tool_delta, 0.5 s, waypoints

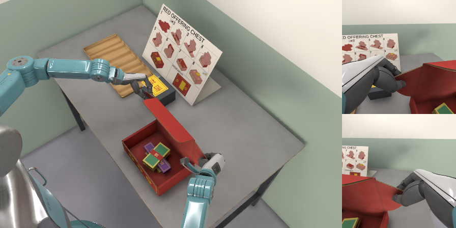R 111 973 476, -29 76 58, 89 0 45, 0, tips 15 38 124, 21 51 126, 4 54 125. L -97 973 751, 47 77 -44, -68 0 -73, 0, tips 15 -39 124, 21 -51 125, 4 -54 125. Base. Camera 1173, -1 83 56, 100 1 0

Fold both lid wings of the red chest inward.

R502486503491500511500t502521492i499486494m500493497 L501513502509499488500t502481493i498514494m501506497
